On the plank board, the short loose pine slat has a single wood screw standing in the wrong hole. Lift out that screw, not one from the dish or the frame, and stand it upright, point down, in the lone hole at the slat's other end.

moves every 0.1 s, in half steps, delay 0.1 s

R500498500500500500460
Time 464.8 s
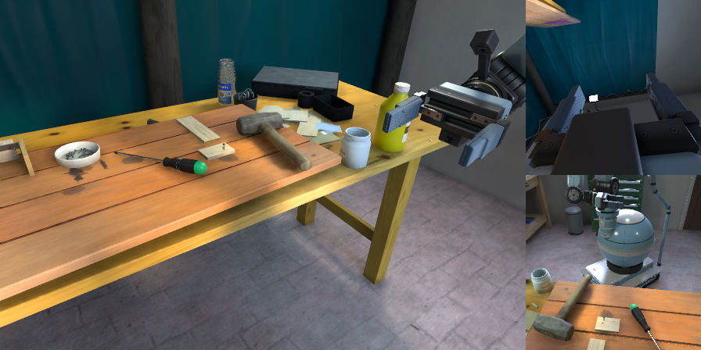C531 R552547348425510435566504425094e636450336

R494500506506498500460
R487502516511494500460
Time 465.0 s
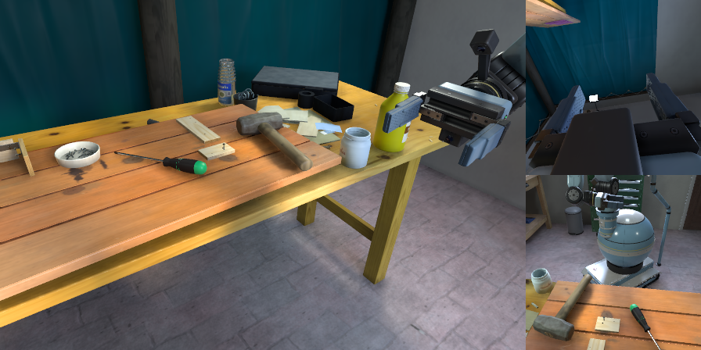C531 R551547349425511434566505425085e635451336

R479504527518490499460
R470506538527486498460
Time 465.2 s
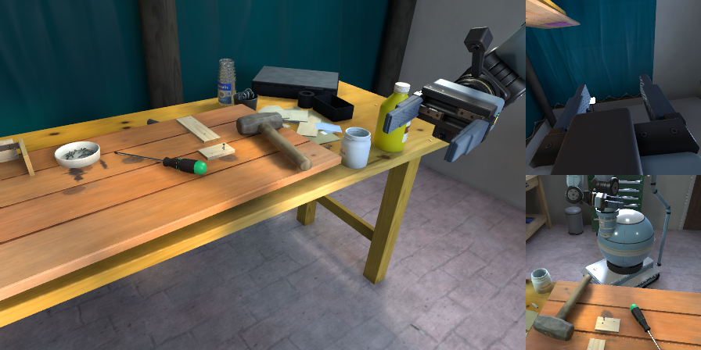C531 R549548351428515433569510428067e634451337

R465508544533484498460
R463510548535484498465
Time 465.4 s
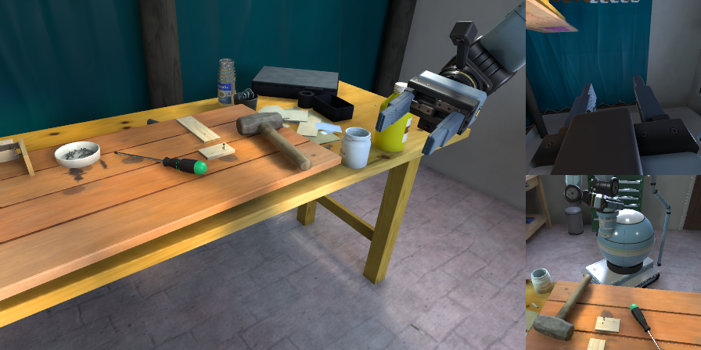C531 R545549356432523431573518434049e632453339

R462510550535484498500
R463510551535484498500
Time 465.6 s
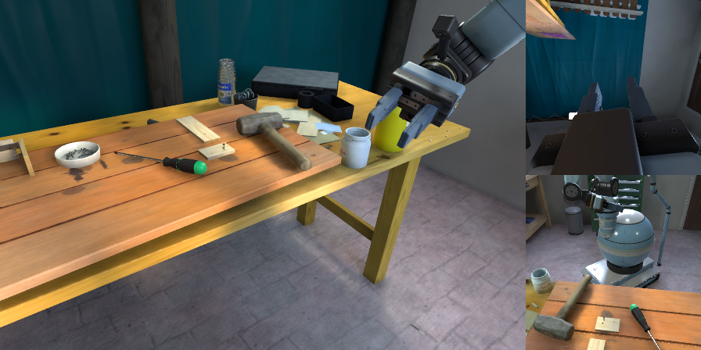C531 R543550360435530430576523439035e631453340

R463510551534484497500
R463510551534484497500
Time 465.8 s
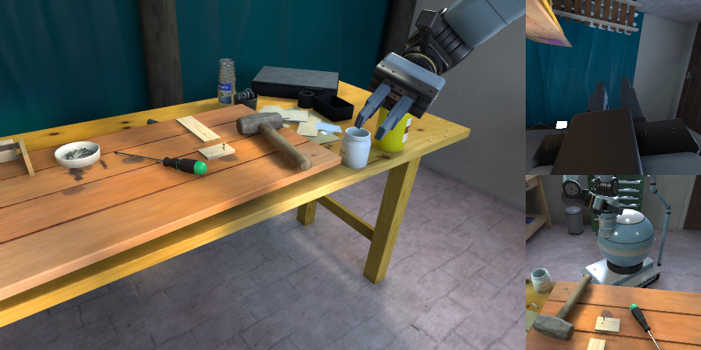C531 R538552367441542431581531450023e627456342

R463510551535484498500
R465512552535484498500
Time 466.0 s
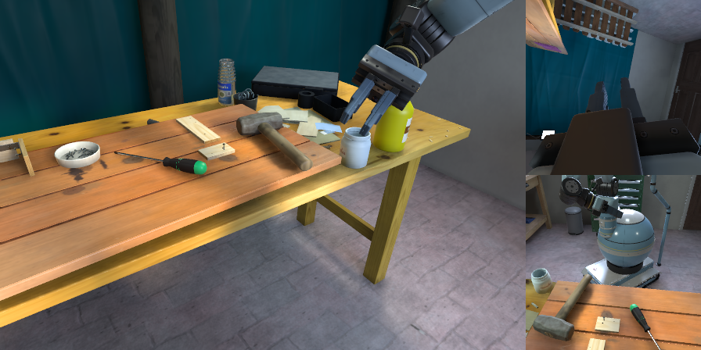C531 R535553371444548433583535457023e625457343

R463512551535484498500
R462510552535484498500
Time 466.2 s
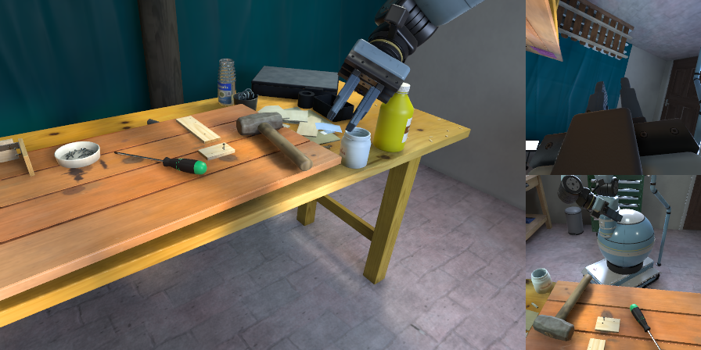C531 R530555378450559437586541470023e621459345

R462510552535484498500
R463512554535484498500
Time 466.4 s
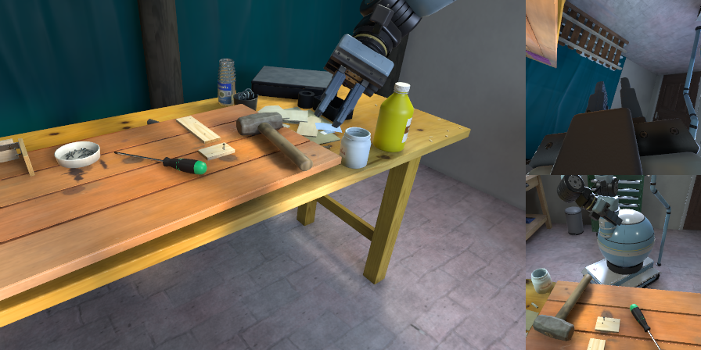C531 R527556383453565441587543478023e619460345

R463512554535484498500
R463512554535484498500
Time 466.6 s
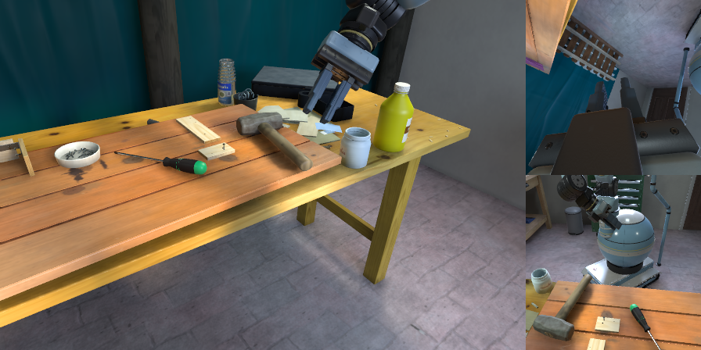C531 R523557388456573447589545489023e615462346

R463512554535484498500
R462512555534484497500
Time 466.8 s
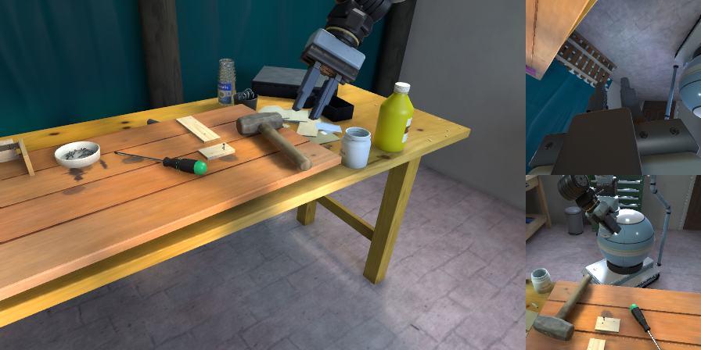C531 R518559396461581456589545503023e610466348

R462512555535484498500
R463514554535484498500
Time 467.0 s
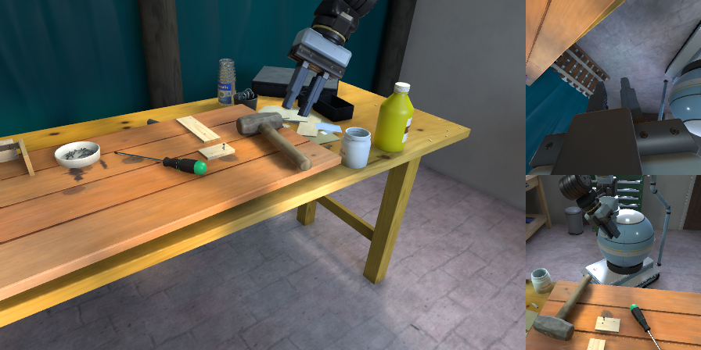C531 R514561402464586464589543514023e606468348

R463512554535484498500
R462514555535484498500
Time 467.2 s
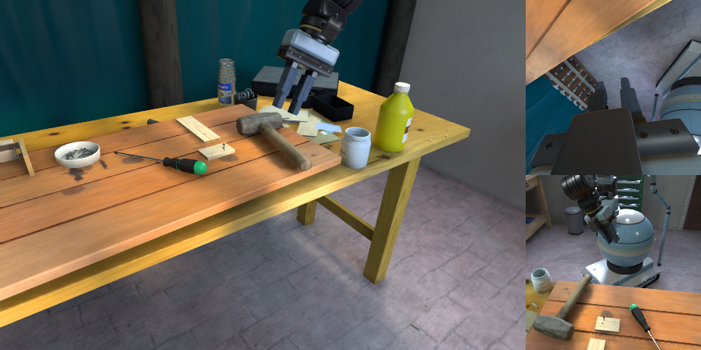C531 R510563408466590473588540524023e602471349

R462514555535484498500
R462516555535484498500
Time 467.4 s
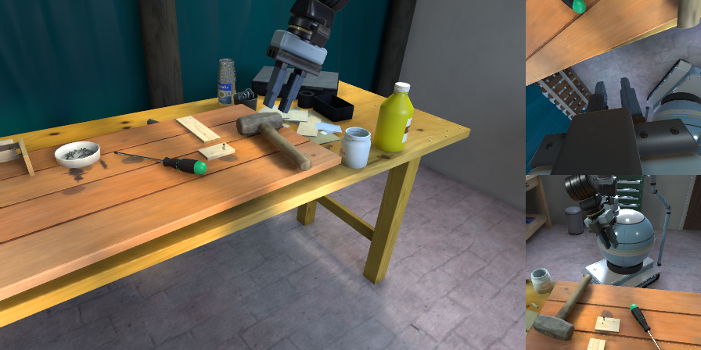C531 R506564414468593482586536535023e598473349

R462516555535484498500
R465518555535484498500
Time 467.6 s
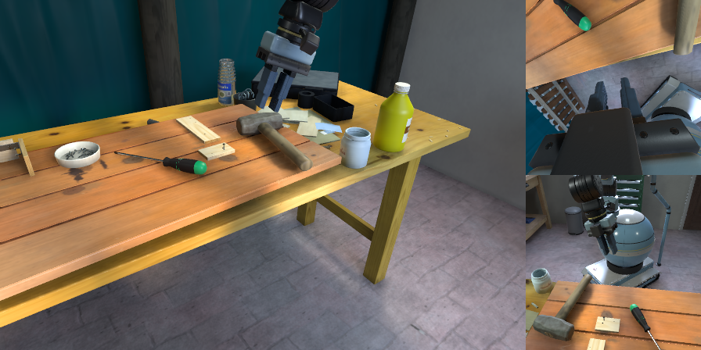C531 R502566420469595492584531544023e595476349

R463518554535484498500
R462518555535484498500e460528495
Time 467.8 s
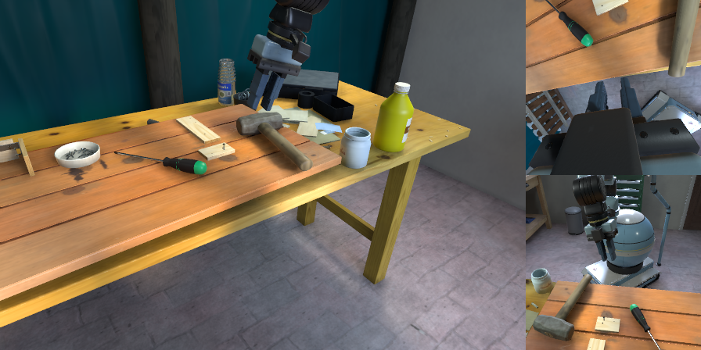C531 R498568426470595502581524553023e591479350

R461524557535482498500
R456530561535482498500
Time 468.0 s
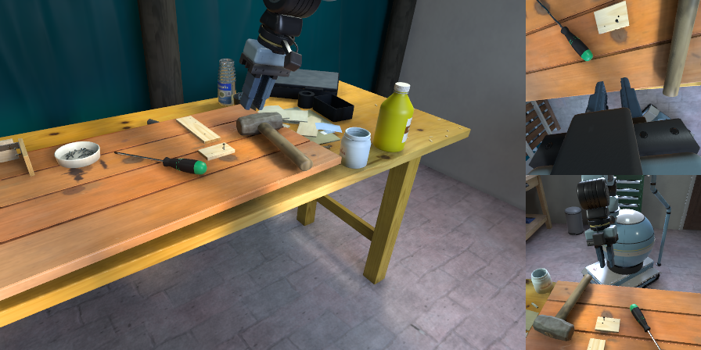C531 R494571432470595512578517561023e587482349

R452540568533486498500
R448550570530488498500
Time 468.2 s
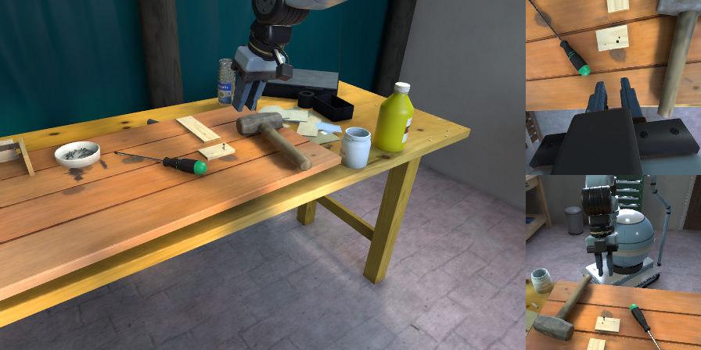C531 R489575439470593522574508567023e582488351

R452558562523490500500
R462560552516494501500
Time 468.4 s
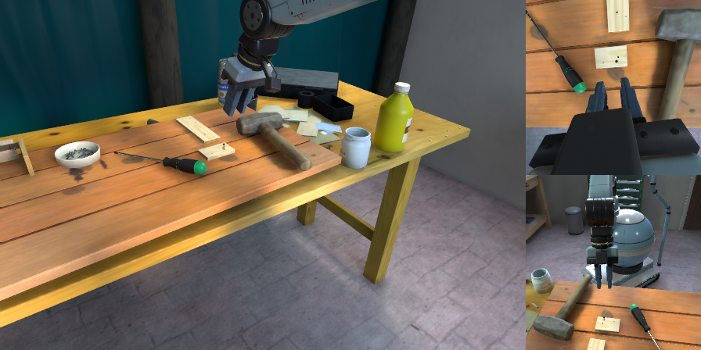C531 R483581446469591528571502570023e577497354

R472556537508496500500
R480550523
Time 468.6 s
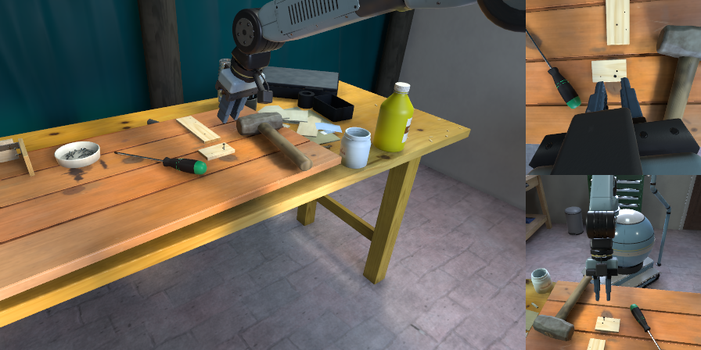C531 R480587450469590531570500571023e574504356

R489538514501500501500
R493526507
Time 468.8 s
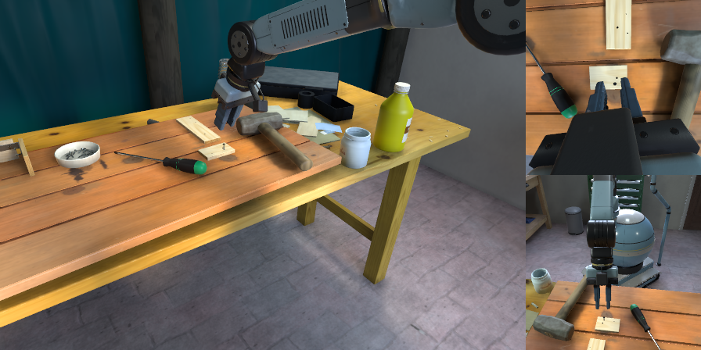C531 R479591452469590531570500571023e573507357

R497514503
R499504501
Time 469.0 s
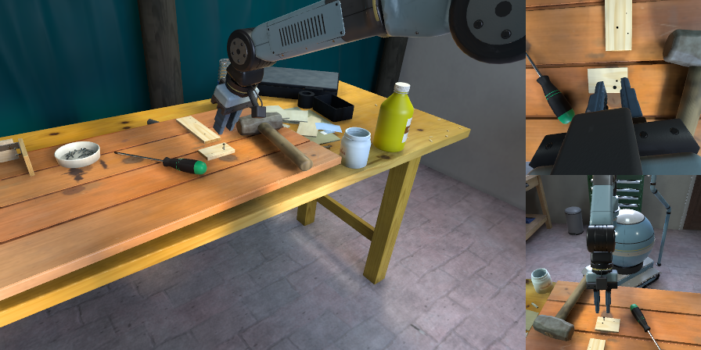C531 R478594452468590531570500571023e573510358

hold
hold
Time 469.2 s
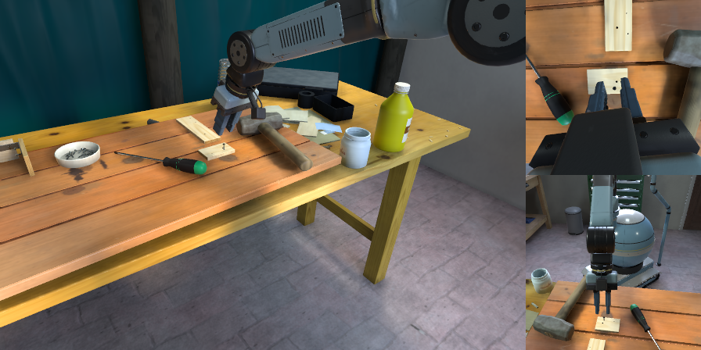C531 R478594452468590531570500571023e572510359

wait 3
R500494497
hold
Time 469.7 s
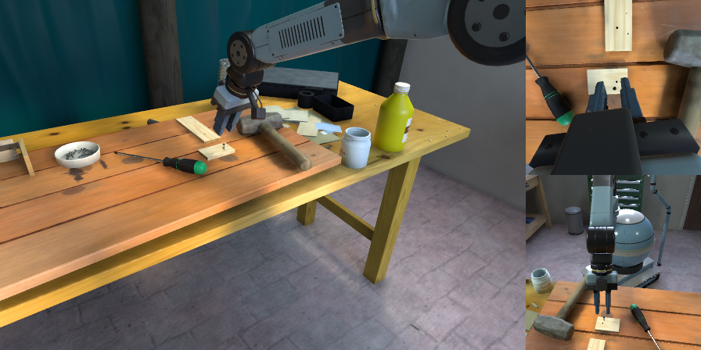C531 R478594452468590531570500571023e572510359

hold
hold
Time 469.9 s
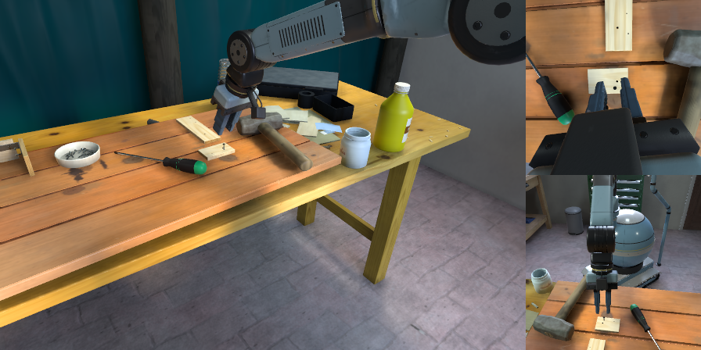C531 R478594452468590531570500571023e572510358

R497508500
R497520500
R497528500
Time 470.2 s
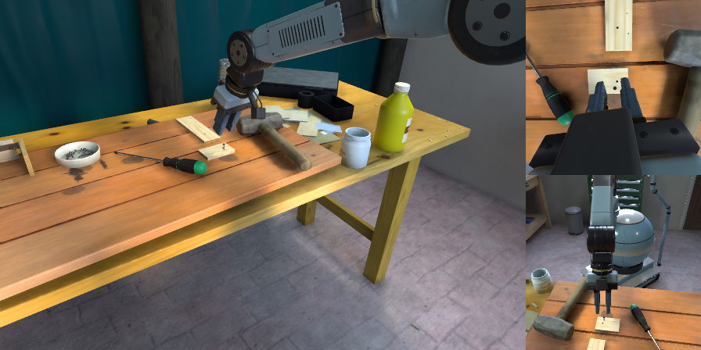C531 R478595452468590531570500571023e572510359

R497526500
R497524500
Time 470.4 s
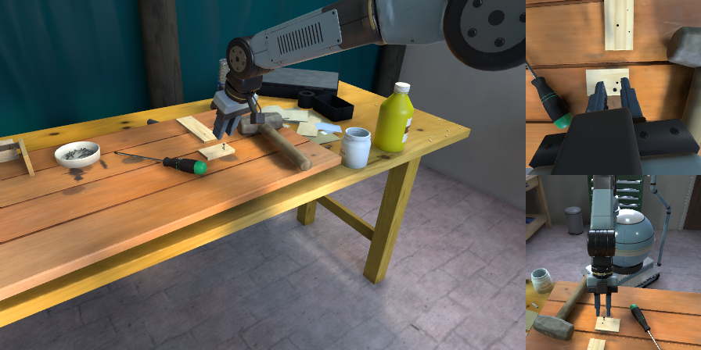C531 R478599452468590531570500571023e571513359

R499520499
R500514497
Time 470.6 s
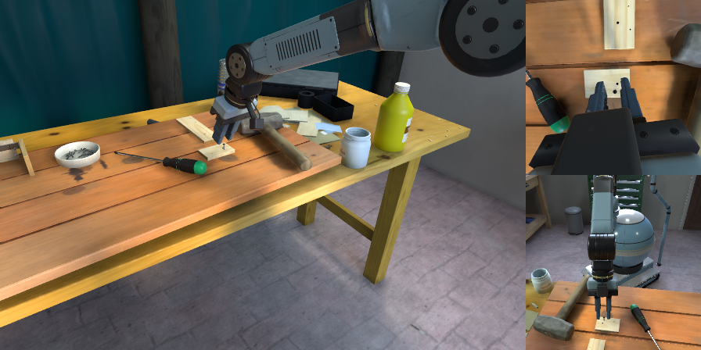C531 R477601453468590531570500571023e571514360

R501508499
R500502500
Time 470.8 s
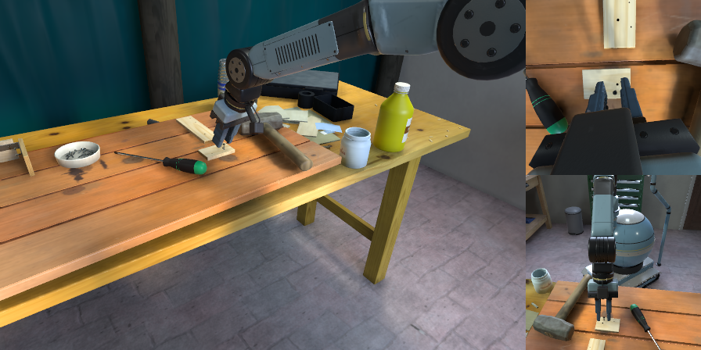C531 R477603452468590531570500571023e571515360

hold
hold
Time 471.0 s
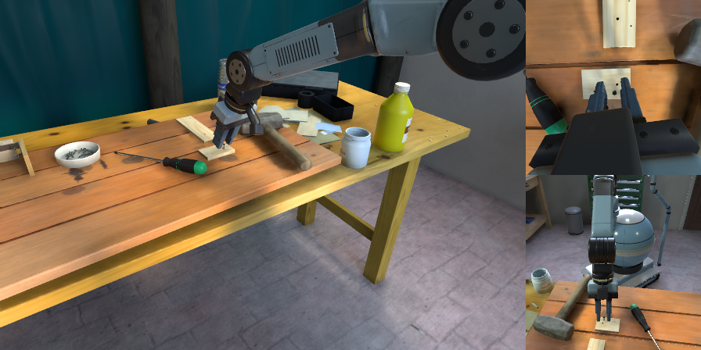C531 R477604453468590531570500571023e571515360

hold
R501498499500500500477
hold
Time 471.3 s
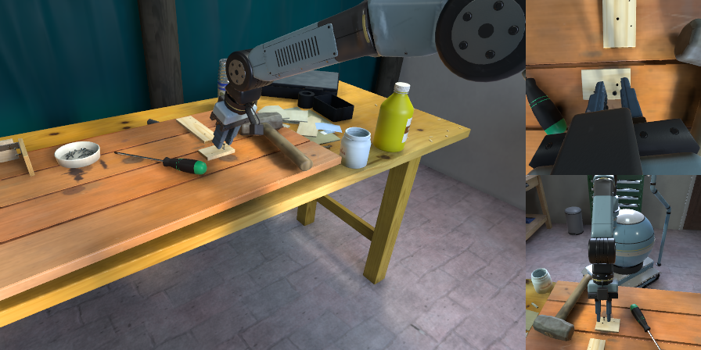C531 R477604452468590531570500571023e571515360

hold
R499496499
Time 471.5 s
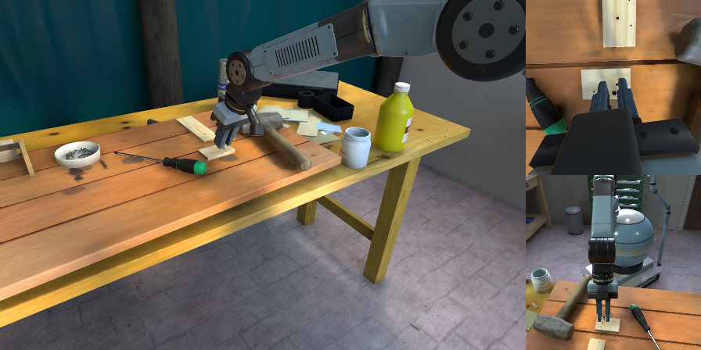C531 R478604452468590531570500571007e571515360

hold
hold
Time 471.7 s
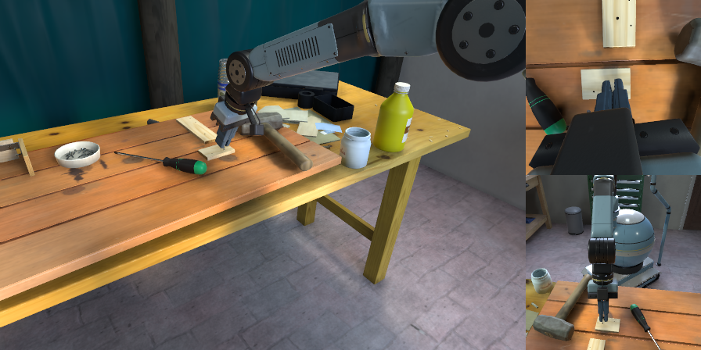C531 R477604452468590531570500571005e571515360

R501496499500500503500
R501494499497500508500
